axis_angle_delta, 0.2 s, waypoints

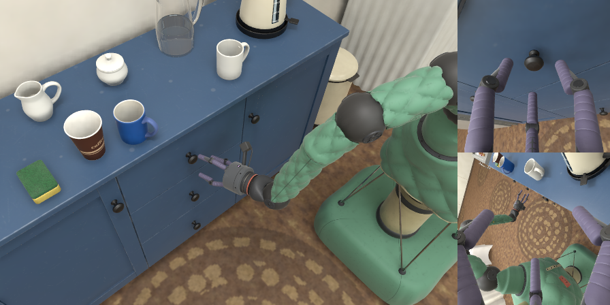R 461 -41 578, 25 81 -53, 85 -45 -28, 102. L 452 635 100, 94 24 -24, 17 -94 -28, 62. Camera -70 1036 1075, 43 -40 -81, -65 -76 4

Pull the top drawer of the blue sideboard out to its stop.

right position: 0.0 -0.1 0.0; rotation: 0.70 -0.71 -0.09 0.1
left position: 4.1 1.4 -1.2; rotation: -0.76 0.62 -0.18 0.7; gripper: 5.4
